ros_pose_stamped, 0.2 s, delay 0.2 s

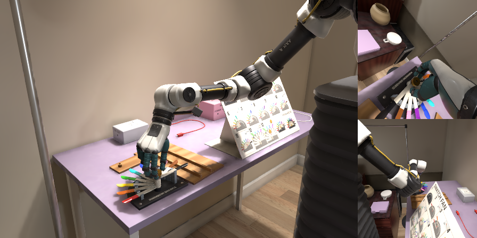R 451 -407 73, -1 -2 -100, 90 44 -1, 34, tips 15 22 124, 24 72 126, 7 71 125, -10 40 66, -22 39 60. Base. Camera 858 232 508, -57 -75 -34, -79 61 -1
pose: {position: {x: 0.4510, y: -0.4071, z: 0.0728}, orientation: {x: 0.529, y: 0.849, z: -0.009, w: 0.002}}
gripper: {position: 0.0345}
thumb: {thumb_x: 0.0153, thumb_y: 0.0219, thumb_z: 0.1245}
index: {index_x: 0.0236, index_y: 0.0716, index_z: 0.1256}
middle: {middle_x: 0.0066, middle_y: 0.0712, middle_z: 0.1251}
ring: {ring_x: -0.0100, ring_y: 0.0399, ring_z: 0.0660}
little: {little_x: -0.0216, little_y: 0.0392, little_z: 0.0596}
base: {forward: 0.0000, left: 0.0000, turn_left: 0.000}

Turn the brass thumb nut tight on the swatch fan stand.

pose: {position: {x: 0.4527, y: -0.4075, z: 0.0744}, orientation: {x: 0.159, y: 0.987, z: -0.003, w: -0.002}}
gripper: {position: 0.0342}
thumb: {thumb_x: 0.0152, thumb_y: 0.0220, thumb_z: 0.1245}
index: {index_x: 0.0236, index_y: 0.0723, index_z: 0.1256}
middle: {middle_x: 0.0066, middle_y: 0.0706, middle_z: 0.1251}
ring: {ring_x: -0.0101, ring_y: 0.0403, ring_z: 0.0651}
little: {little_x: -0.0210, little_y: 0.0393, little_z: 0.0591}
